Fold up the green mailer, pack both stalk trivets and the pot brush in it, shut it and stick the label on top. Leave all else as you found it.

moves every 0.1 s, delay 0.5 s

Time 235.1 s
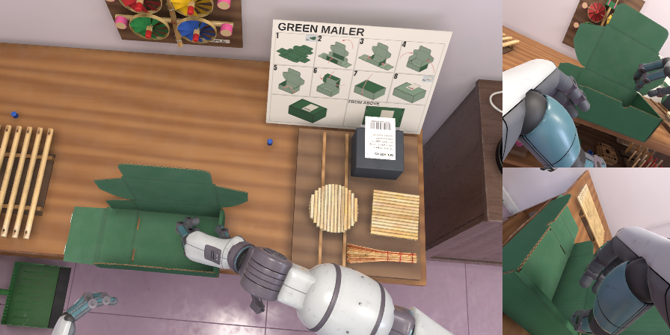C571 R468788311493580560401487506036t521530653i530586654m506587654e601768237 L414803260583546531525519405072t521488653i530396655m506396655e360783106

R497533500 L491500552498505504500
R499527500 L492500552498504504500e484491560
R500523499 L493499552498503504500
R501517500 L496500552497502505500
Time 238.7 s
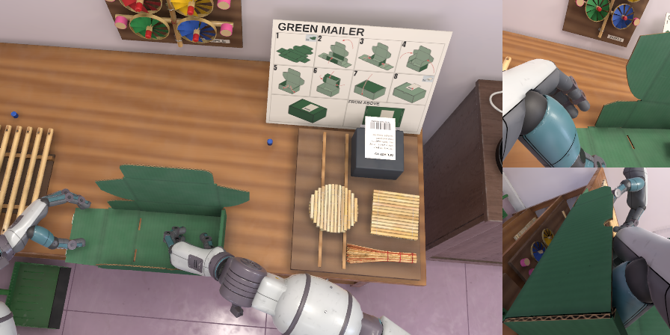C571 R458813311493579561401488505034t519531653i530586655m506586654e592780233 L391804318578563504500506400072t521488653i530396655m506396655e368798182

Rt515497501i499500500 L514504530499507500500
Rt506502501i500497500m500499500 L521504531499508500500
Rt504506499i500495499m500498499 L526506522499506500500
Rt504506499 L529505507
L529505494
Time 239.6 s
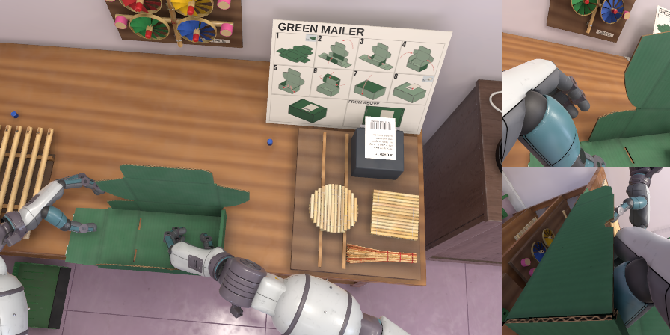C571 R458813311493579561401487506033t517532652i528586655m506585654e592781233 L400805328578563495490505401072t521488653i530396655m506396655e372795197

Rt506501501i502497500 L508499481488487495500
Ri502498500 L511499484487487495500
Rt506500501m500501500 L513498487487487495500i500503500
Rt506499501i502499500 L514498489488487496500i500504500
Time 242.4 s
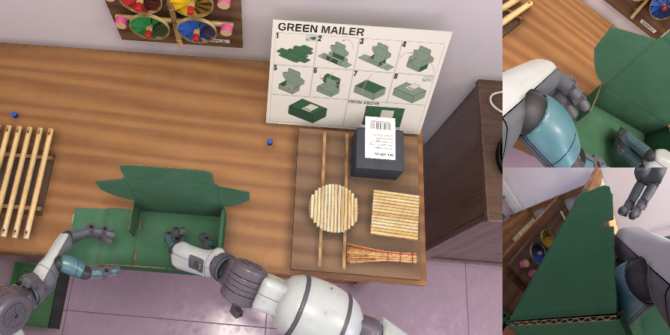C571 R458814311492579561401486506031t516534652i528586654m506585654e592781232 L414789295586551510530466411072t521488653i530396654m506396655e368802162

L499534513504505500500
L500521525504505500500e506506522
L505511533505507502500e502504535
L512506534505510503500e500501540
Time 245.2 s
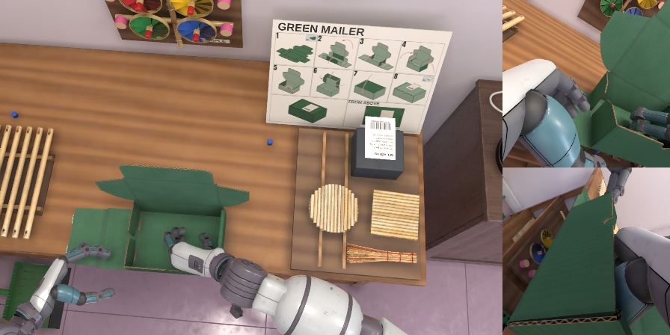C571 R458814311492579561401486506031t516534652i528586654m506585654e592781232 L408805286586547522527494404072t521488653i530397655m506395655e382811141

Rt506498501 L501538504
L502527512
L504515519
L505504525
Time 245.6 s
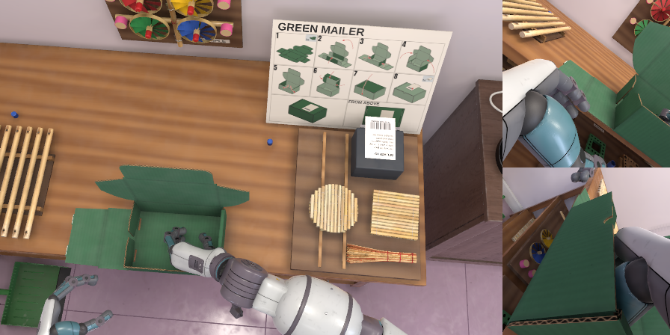C571 R458814311492579561401486506031t516534652i528586654m506585654e592782232 L403816273579541545551497414072t521488653i530396655m506395655e402815118

L506496524
L504485518501500501500
L503476510502500502500
L503470505503502503500e496500505
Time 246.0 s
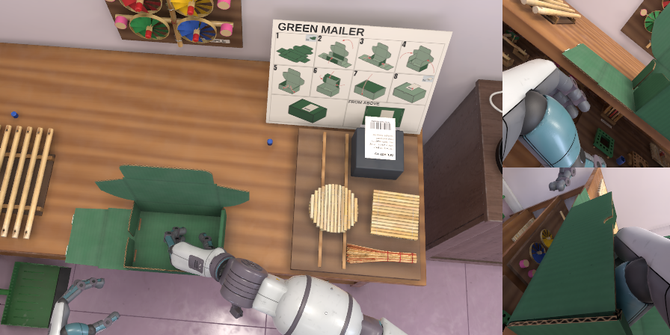C571 R458814311492579561401486506031t516534652i528586654m506585654e592782232 L403830274579540546552496414072t521488653i530396655m506395655e406817118

L506468504505503505500
L510471507509504508500i501499499
L513476509512504511500
L513483508513503512500
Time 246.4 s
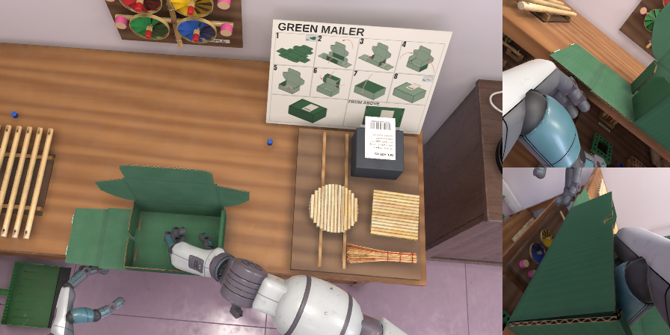C571 R458814311492579561401486506031t516534652i528586654m506585654e592782232 L406828283579540546551497414072t521488653i530396655m506395655e405819126

L512488505514500512500i501498500
L511492503515498512500
L512493502514497512500
L516494502511495513500
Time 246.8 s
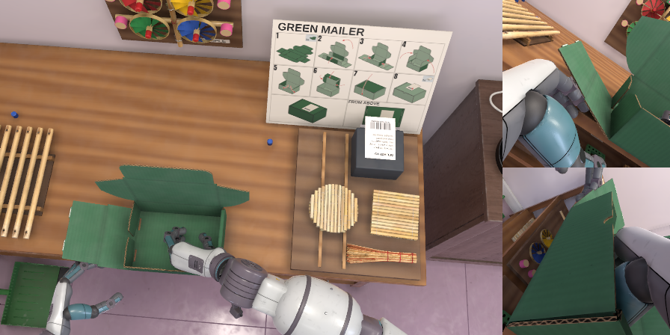C571 R458814311492579561401486506031t516534652i528586654m506585654e592782232 L408815284578543547548508413072t521488653i529397655m506395655e404818128

L518493503509493513500e524504493
L517492505508491513500e525504494
L513492506508489513500e527504495
L509492505508488512500i500499501e535506496
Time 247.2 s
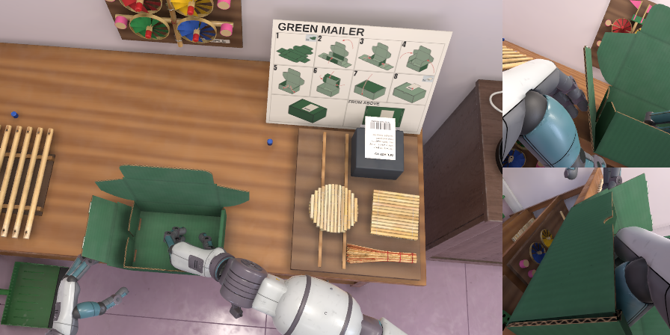C571 R458814311492579561401486506031t516533652i528585654m506585654e592782232 L413809287570547555544533416072t521488653i530396654m506395655e406819127

L506491505508487511500e545506499
L505492506509487510500i500500501e551506502
L504493507508488509500e544503503
L502498505505492506500i501501500e524501501
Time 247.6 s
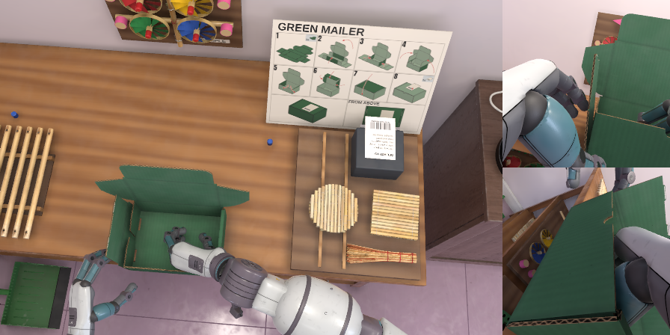C571 R458814311492579561401486506031t516534652i528585654m506585654e592781232 L418806288554550567543552427072t521488653i530395654m506395655e415821124

Li501501499
hold
Li500502499
L501501502499501501500
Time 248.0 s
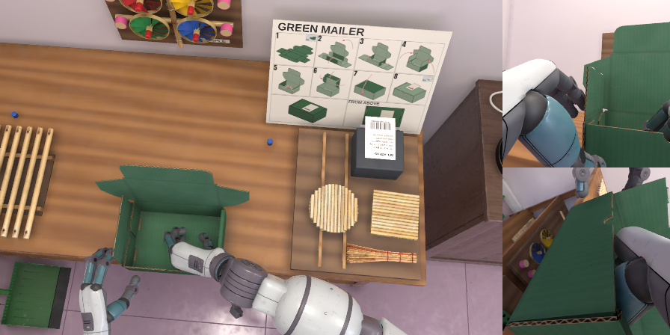C571 R458814311492579561401485506031t516533652i528585654m506585654e592781232 L421802290532549581545568442073t521488653i530394655m506395655e433823124

L503499503498504507500
L505496505497507514500
L505496506496508517500i500501501
L506496506496508517500i500500501
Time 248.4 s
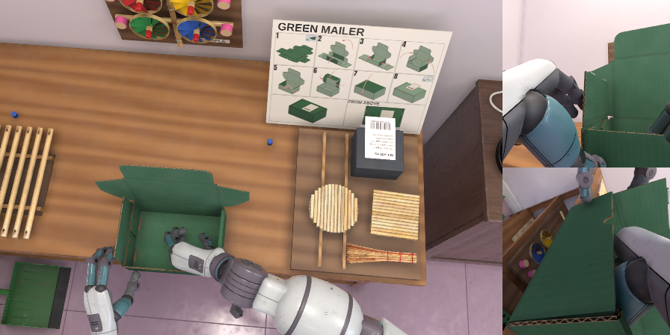C571 R458814311492579561401485506031t516534652i528586654m506585654e592781232 L421801291524546585545573448073t521488653i530395655m506395655e439823124

L507496506496509517500
L508496506496509517500
L507496506495509517500
L507496506495509517500
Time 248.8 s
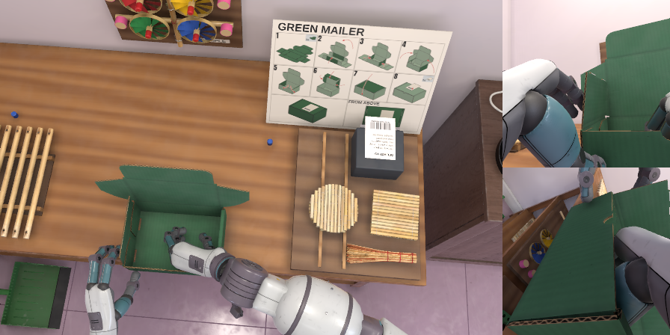C571 R458814311492579561401485506031t516534652i528586654m506585654e592781232 L422800292523551583535575444072t521488653i530397654m506395655e432823125

L507495507496509516500
L508496507496509516500i502500500
L507497507495509516500
L507498507493509515500
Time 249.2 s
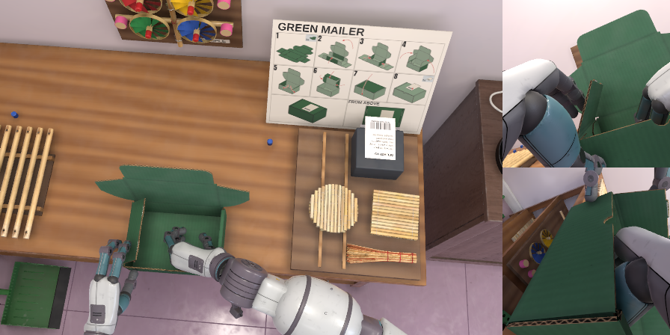C571 R458814311492579561401486506032t516533652i528585654m506585654e592781232 L424798293519560578509578438072t521488653i529396655m506395655e415821128

L506501507490509512500t500495501
L507504508486509509500i500502500m500501500e463483536
L506505508484508507500t500491500i499504500m500502500e467483540
L506506509483507505500e472483542
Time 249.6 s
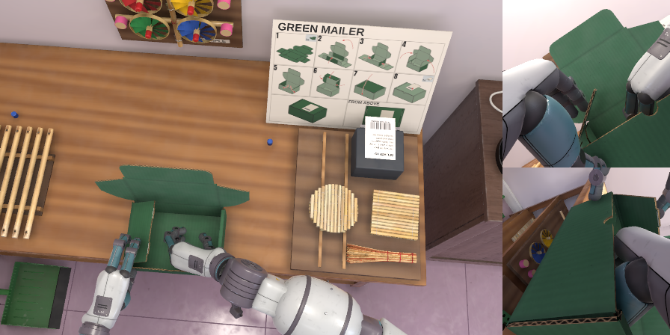C571 R458814311492579561401486506031t516533652i528585654m506585654e592781232 L427796295512568572484573433075t521491653i529396655m506395655e397817135

L505507509482505504500e478485544
L504507509481503503500e485486546
L503507509480501503500e491487546
L503506510480500503500
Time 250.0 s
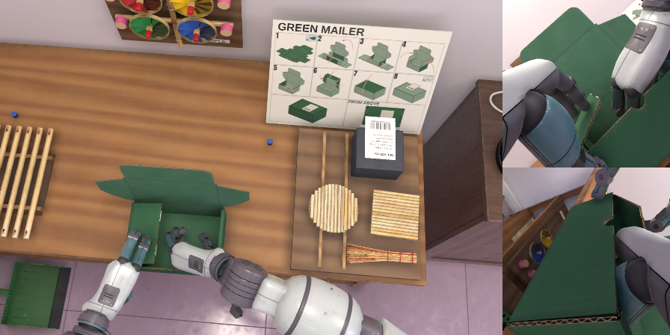C571 R458814311492579561401486506031t516533652i528585654m506585654e592781232 L429796296507579561463559428076t521492653i530396655m506395655e381811146

L502506509480499503500t501496500i500499500
L502506509480498502500t500497500i500498500m500499500
L501506509480497502500t500498500
L501506508481497503500t500499500i500498500
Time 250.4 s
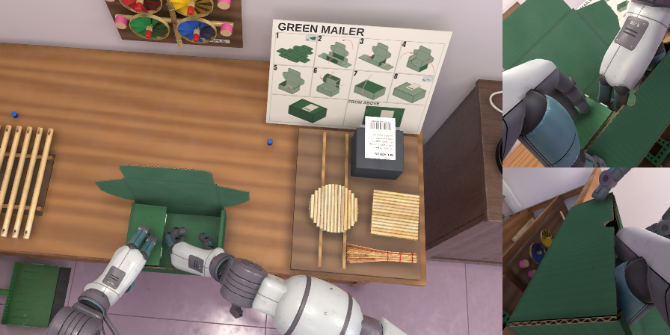C571 R458814311492579561401486506031t516533652i528585654m506585654e592782232 L431799297505592539454537419070t521489653i529399655m506397655e372805163

L501506508481497505500m500499501
L500506507481497507500t500499500
L499506506482496508500m500499500
L498506505483496509500i500499500
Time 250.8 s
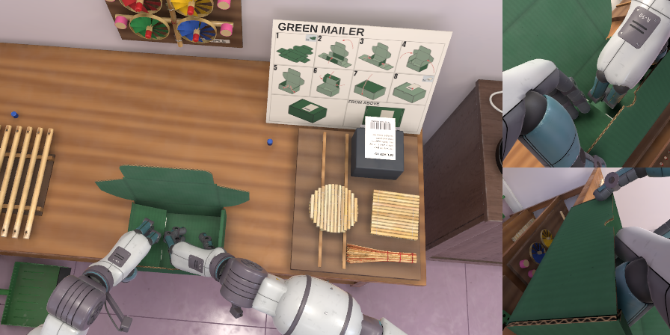C571 R458814311492579561401486506031t516534652i528586654m506585654e592781232 L432801299501599513453511412070t521489653i529399655m506398654e370800181

L497505504485499510500t500499500e502481533
L496503503487502509500e492474530
L493501501490508507500e483470522
L492500499493513506500t499497500i500501500m500502500e480470514
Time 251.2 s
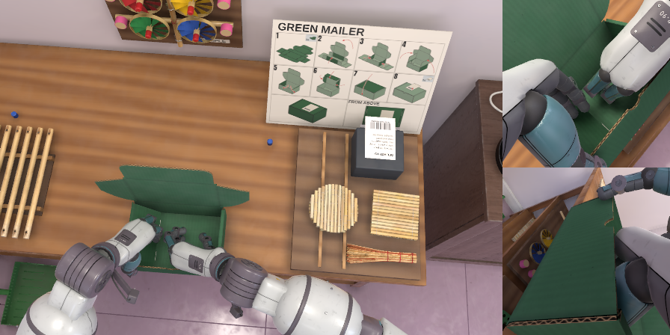C571 R458814311492579561401486506031t516534652i528586654m506585654e592781232 L432802300494599487457485411073t522490653i529397655m506396654e373795197

L492500499497517504500t499496500i500502500e478471508
L492501499499518503500t499496500e479475504
L492502501501518502500e484482501
L493502504503518502500m499504500
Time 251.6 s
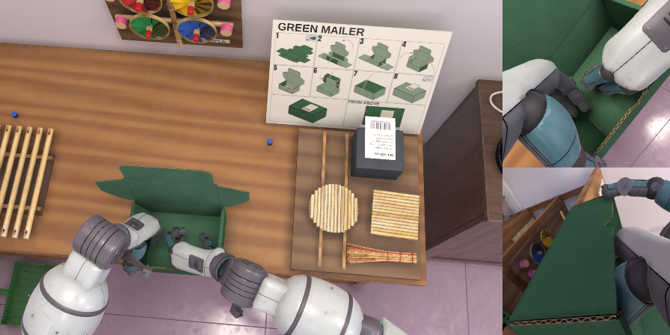C571 R458814311492579561401485506031t516534652i528586654m506585654e592781232 L431803299481592466461461416074t522490653i529396655m506395654e373787210

L494503507504518502500t498498500
L494503510505518501500
L494504512506518501500i500499500m498502500
L493504513507518500500t500502500i500498500m498501501
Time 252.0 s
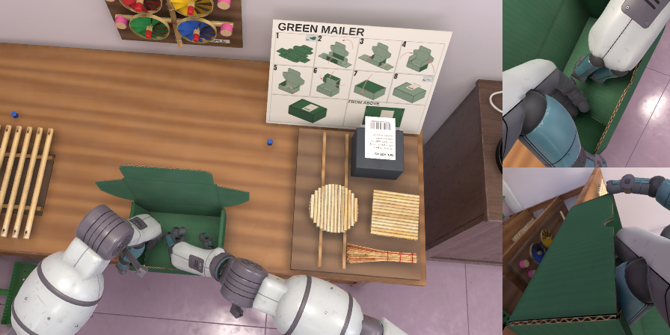C571 R458814311492579561401485506031t516534652i528586654m506585654e592781232 L428803298467588467447454429072t523488653i529398655m507393654e365775215

L493504514507517500500
L494504514507515500500
L496504510505509500500
hold
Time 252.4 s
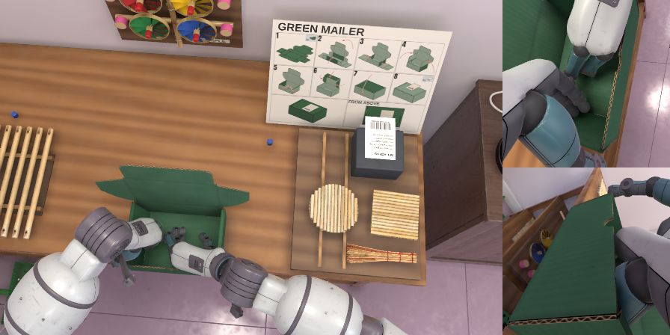C571 R458814311492579561401485506031t516534652i528586654m506585654e592781232 L425803300458589482431456443069t522486653i529398655m507395654e361772214

Lm498503500
Lm498504499
L498503504501501500500t500498500i500502500m499501500
L497505507503507497500t500494500i500505500m500501500
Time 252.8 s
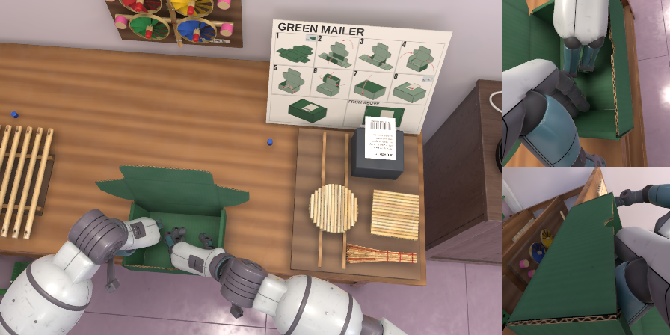C571 R458814311492579561401485506031t516534652i528586654m506585654e592781232 L423803306456590501419460457072t522488653i529396655m506394655e358770212

L496507510505512494500t500491500i500509500
L495508511506515492500t500489500i500510500
L495508511507515492500t500501500i500501500
L496508512507516491500t500499500i500501500m500502500
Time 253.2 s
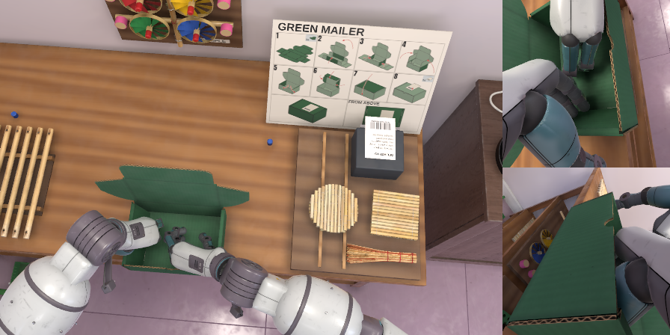C571 R458814311492579561401485506031t516534652i528586654m506585654e592781232 L423804306456590505417461459073t522488653i529396655m505394655e357770211

L496509513507516491500
L496510515507516491500t500495499i500505499m500504499
L497512516506515491500
L498513518506515490500m500503500
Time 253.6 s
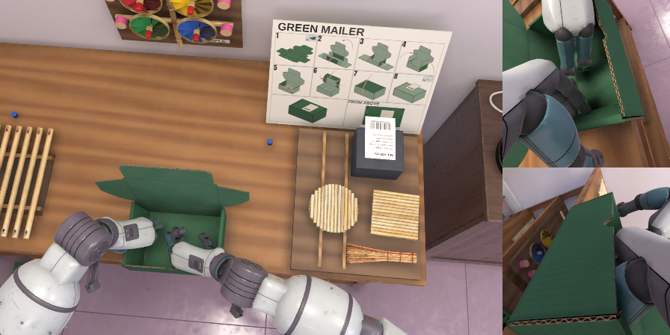C571 R458814311492579561401486506031t516534652i528586654m506585654e592781232 L422806310465592518408471472059t522478653i530404655m506394655e355770208

L497513519506514491500
L497510513504508494500i500504500m500501500
L498506507t500499500i500505500
L499504504501500500500t500498500i500507500
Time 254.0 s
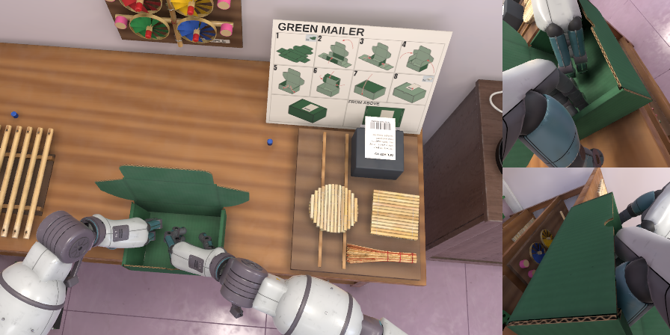C571 R458814311492579561401485506031t516534652i528586654m506585654e592781232 L421808315483593533402485492057t522478653i530404654m506397654e352770203

Lt500497500m500501500
Lt500497500i500508500
Lt500497500
Lt500497500i499508499m500501500
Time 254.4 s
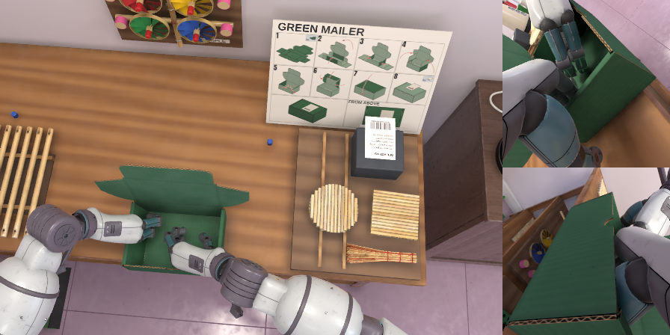C571 R458814311492579561401485506031t516534652i528586654m506585654e592781232 L422811320499592540400496506054t522476652i530402654m506400654e354773203

Lt501491501i499499500m500510501
Lt500489501i500506500m499507502
Lt500488501i501508502m500515496
Lt501486499m500515495
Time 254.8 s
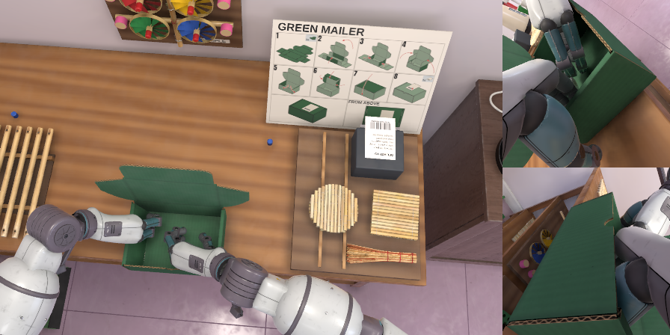C571 R458814311492579561401485506031t516534652i528586654m506585654e592781232 L422811320499592540400496507051t522473652i530403655m506401654e354773203

Lt501490500m500514496
Lm500511498
Ri501498500 Lt500499500i499506499m500509498
hold
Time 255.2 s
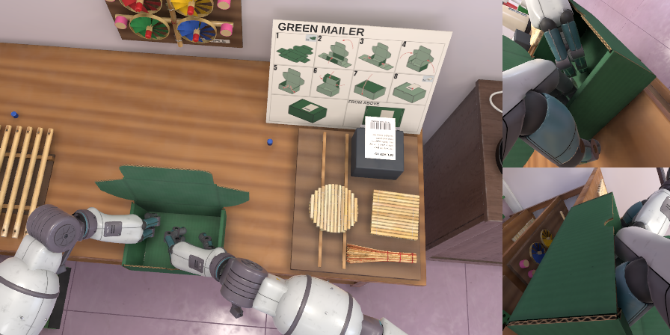C571 R458814311492579561401485506031t516534652i528586654m506585654e592781232 L422811320499591540400496507039t522463653i530403655m505406656e354773203

Li500507500
Li500507500m501508498
Li500508500
hold
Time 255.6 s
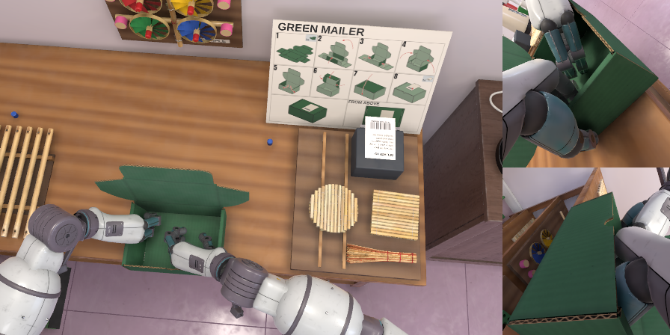C571 R458814311492579561401485506031t516534652i528586654m506585654e592781232 L423811320499591540400496507024t523453653i530406657m505411654e354773203

hold
Rt506497501 L495504503500499497500t498501500i500513497m501500500
L495503503500499493500t498498500
Ri502499500 L495503503499499491500
Ri502498500 L496502503499499491500i499508498
Rt506499501 L497500503500500492500t500497499i499511498m500502500
Ri501497500 L497500503500500492500t502486494i499518496m500506498
Rt506500501 L498500503500500493500t503476489i499524494m500510497
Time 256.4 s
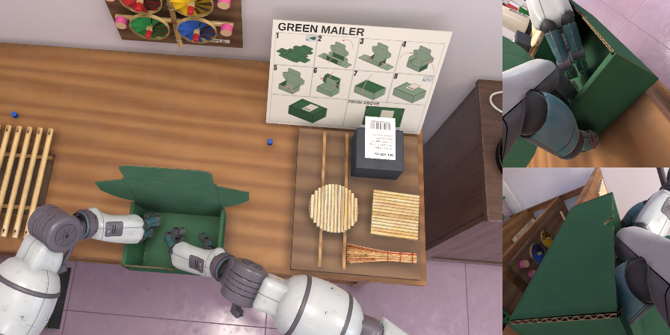C571 R458814311492579561401485506031t516534652i528586654m506585654e592781232 L423811320500592540400497507024t523453653i530407657m505411654e354773203

L498500502500499493500t503473488i499526493m500510497
L499499502500499494500i499523494
Rt506499501i502498500 L500499502500500494500
Ri502499500 L503498501500501495500t503476489i500512496m500504499
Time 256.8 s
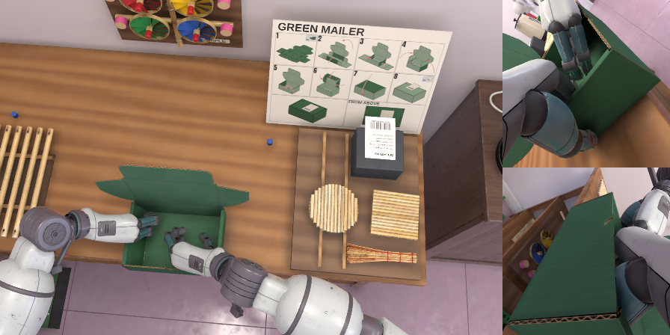C571 R458814311492579561401485506031t516534652i528586654m506585654e592781232 L423812320511591539401510506023t521452653i530409656m506410655e355776201

Rt506499501 L503498501500500496500
L503498501500500496500t503476489
Rt505498501i502500500 L503498501500500496500
hold
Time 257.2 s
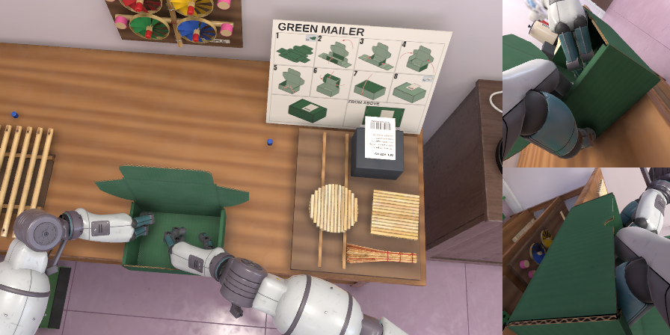C571 R458814311492579561401486506031t516533652i528585654m506585654e592781232 L421812321519590539402518505006t522447651i530422653m506418652e356778199

hold
L504498500501500503500
Rt506499501i502499500 L505499500503500507500
L506499500504500510500
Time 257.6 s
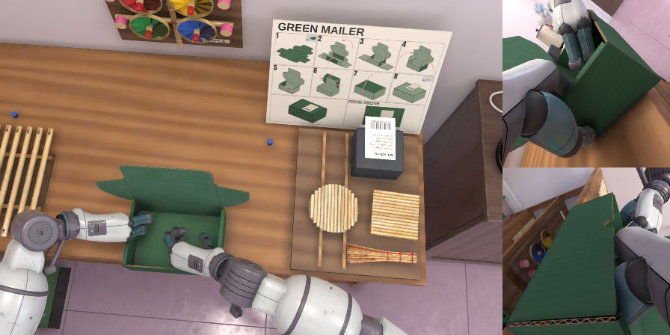C571 R458814311492579561401486506032t516533652i528585654m506585654e592781232 L421812321524589539403524506005t522446651i530423653m506419652e357779199

Rt506500501 L506500500504500510500m500503499
L506501500504500510500
L505502500503500510500i500511497
Rt506499501 L505503500503500511500
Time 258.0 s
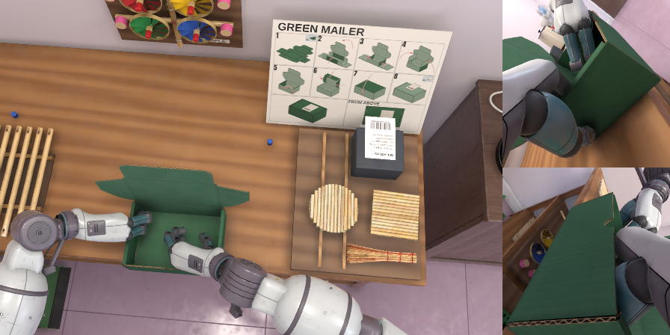C571 R458814311493579561401486506032t516533652i528585654m506585654e592781232 L422812321524589539403524506005t522446651i530423653m506419652e357779198

L505505500504500511500
Rt506498501 L505506500504500511500
L505507500503501511500
L504507501502501507500
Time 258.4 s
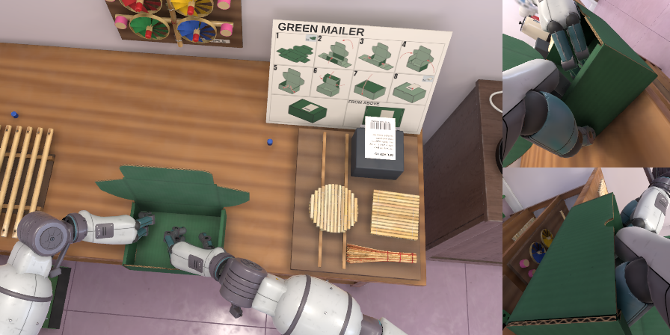C571 R458814311493579561401486506031t516534652i528586654m506585654e592781232 L422812321511589544401509506005t522446651i530423653m506420652e354777198

Ri501499501
Rt506497501 L503507501500500501500
hold
hold
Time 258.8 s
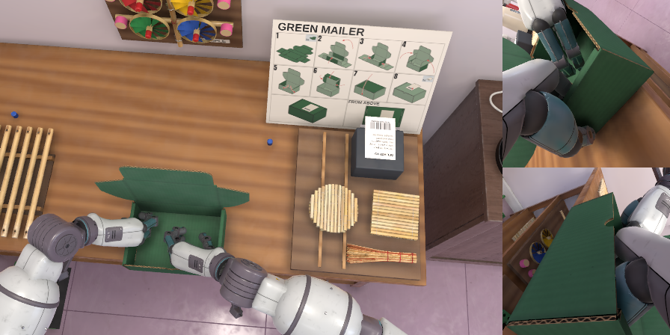C571 R458814311493579561401486506031t516534652i528586654m506585654e592781232 L422812321497587549400493506005t522446651i530422653m506421652e353774199

R503506505498505499500t506498501 L502506501500501500500
R504500510498509499500 L502505501500501499500
R505496514499509499500 L502505501499501498500
R504493516500506500500 L502504501499500498500
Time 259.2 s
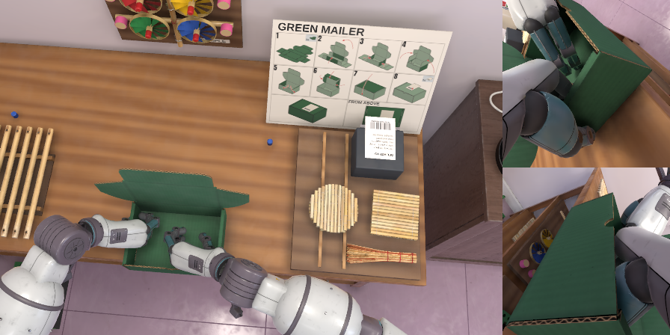C571 R458814311492579561401486506031t516534652i528585654m506585654e592781232 L422812321492586550401487506005t522447651i530422653m506421652e353774200

R503494516500503500500t501496501m500501500 L502504501500500498500
R502496514t500498500i500501500 L501503501
R501499509t500499500 L501503500500501499500
L501503500t502476489i499513496m500504498
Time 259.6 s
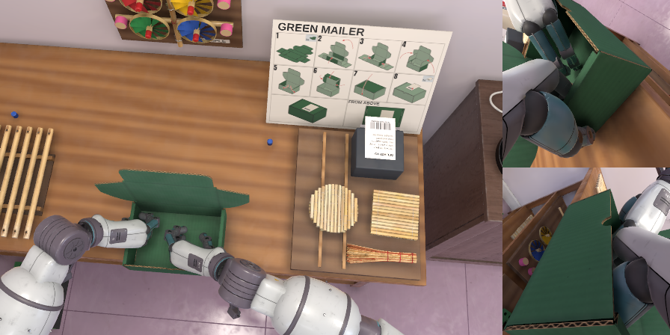C571 R459813312496580560402486512030t518535652i529585655m506585654e590783231 L422812321493586551401488506005t522447651i530422654m506421652e353774200

hold
L501503500
hold
hold
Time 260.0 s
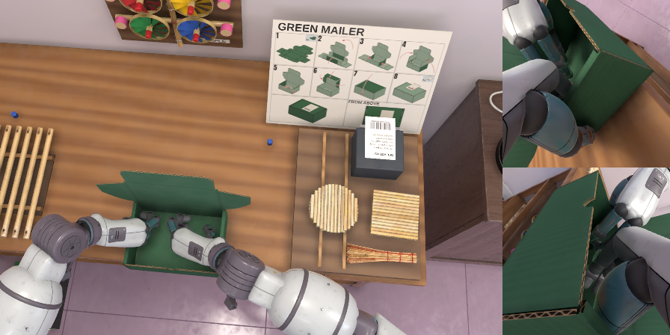C571 R460811318499580560402486517035t521530653i529585655m506586654e588782233 L423812321495587550401491506004t522446651i530422654m506421652e353774199

R500501499
R500500498
hold
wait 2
B502500500
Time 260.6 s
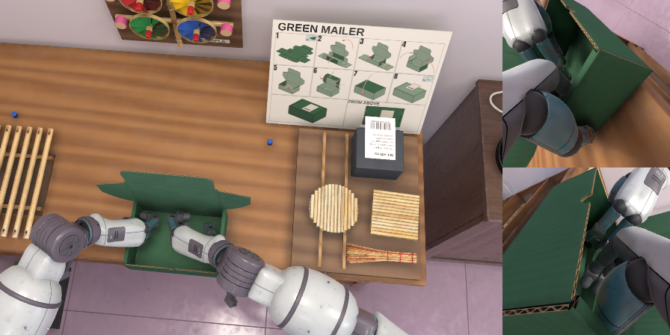C571 R460811319499580560402486517035t521530653i529586655m506586654e588782234 L423812321496587550401492507004t522445651i530421654m506421651e353774199

B512499500
B528498500
B543498500
R501506506 Lt501481492i500511498m500504499 B548498500
Lt501485494i500507498m500502499 B543498500
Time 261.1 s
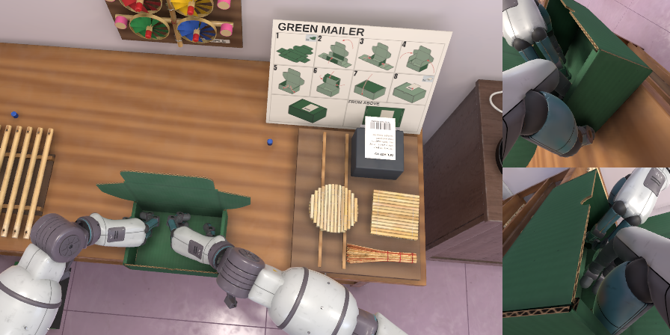C571 R460810318499580560402486517035t521530653i529586655m506586654e588782233 L423812321497587550401492507004t522445651i530421654m506421651e353774199

Li500508498 B529498500
Lt502482492i500510497m501504498 B512499500
Lt502479491i500513497
Lt503477490i500514496m500506498
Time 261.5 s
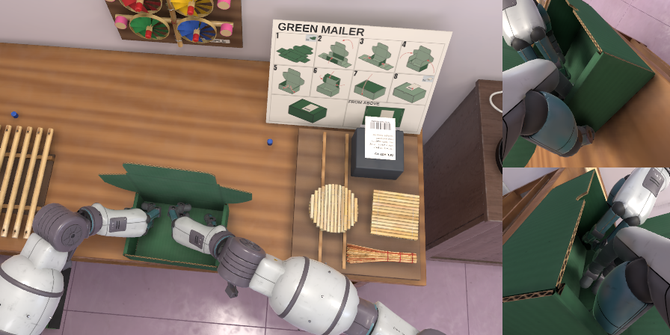C571 R461809327499580561402486517035t521530653i529586655m506586654e589782243 L423812330497586550401492507004t521445651i530421654m506420651e354774209

hold
Lm500506498
Lt502478490
hold
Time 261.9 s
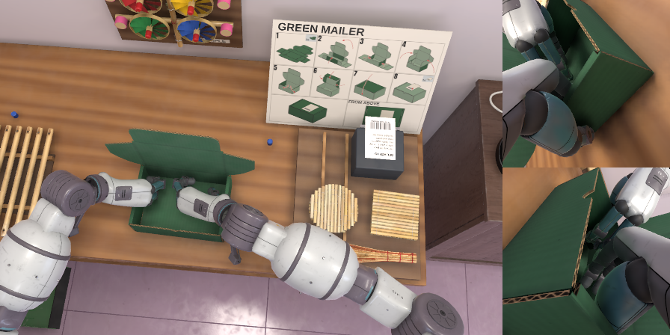C571 R462811342499580560402486517035t521530653i529586655m506586654e590782256 L425812345497587549401492507005t521445651i530421654m506420651e355774222

hold
L500500500500500500500
hold
hold
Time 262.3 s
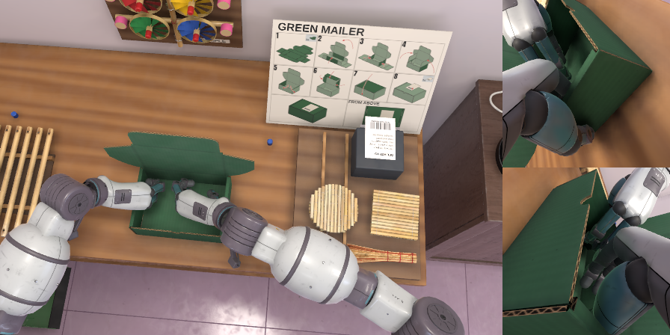C571 R462810340499580560402486517035t521530653i529586655m506586654e590782256 L424812343497587550401492507004t521445651i530420654m506420651e355774222

hold
R500496495 Lt501483493i500511497m500505498
R500492491500501500500 L500500500t500494498i500504499m500502499
R499487490 Lt500501500i500499500m500499500
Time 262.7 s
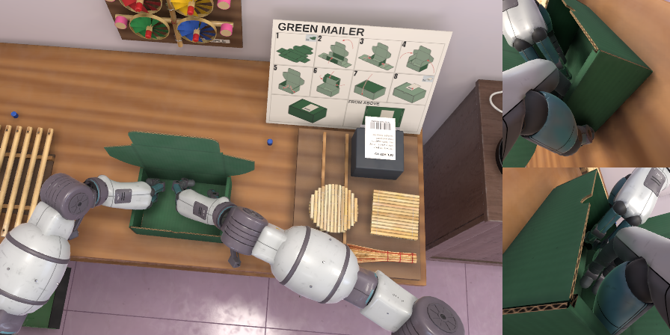C571 R462811341499580560402486517035t521530653i529586655m506586654e590782256 L424812343497587550401492507004t521445651i530420654m506420651e355774222

R499484492
R499482494 L500499500i500499500m500499500
R500484495 Lt500500499i500499500m500499500
R500490498 Lt500502500i500497500m500497500
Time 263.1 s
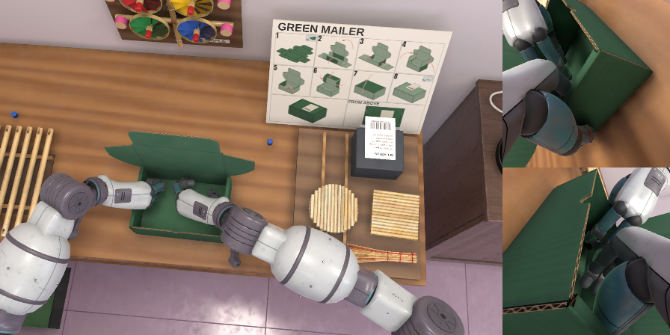C571 R462810340499580560402486517035t521530653i529586655m506586654e590782256 L425812343497587549401492507004t521445651i530420654m506420651e355774222

Lt500511501i500493500m500492501
L500500500t500522501i500489500m500488502
Lt500524501i500489500m500485502
Lt500518501i500492500m500489502
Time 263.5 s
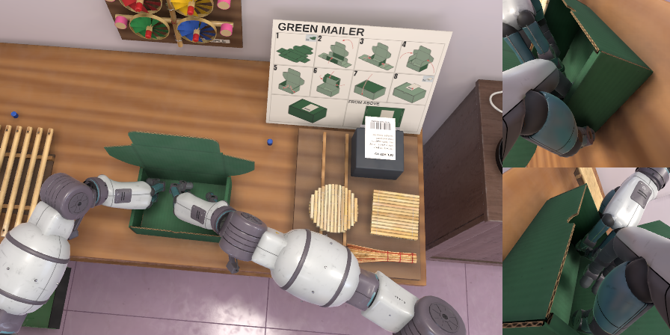C571 R462804337500580560403486518035t521530653i529586655m506586654e590781256 L424812343497587550401492507008t521447652i530418654m506419652e355774222

Li500497500
L500499499i500501500m500499500
R500499500 L500499498t500502500i500502500m500501500
L500499498i500503500m500502500
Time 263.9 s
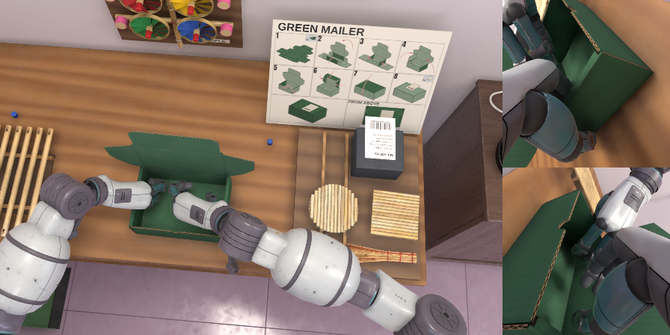C571 R462801336500580560403486518035t521530653i529586655m506586654e591780257 L424812343497587550401492507026t521457652i530411655m506411653e355774222

Li500503500m500503500
Lm500503500
Lm500503500
L500500500m500503500
